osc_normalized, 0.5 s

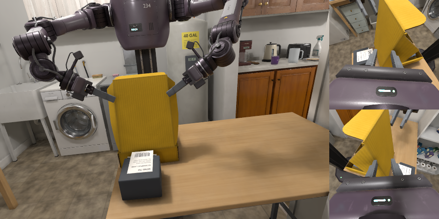R 537 -139 265, -16 81 -56, 94 31 17, 39. L 540 77 263, -18 -80 -57, -93 33 -18, 40. Base. Camera 1169 -1 436, -93 7 -35, 10 99 -8

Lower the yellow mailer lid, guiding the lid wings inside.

[-0.034, -0.051, 0.007, -0.280, -0.114, 0.313, -0.23, -0.032, 0.045, 0.013, 0.269, -0.130, -0.306, -0.22, 0.000, 0.000, 0.000]
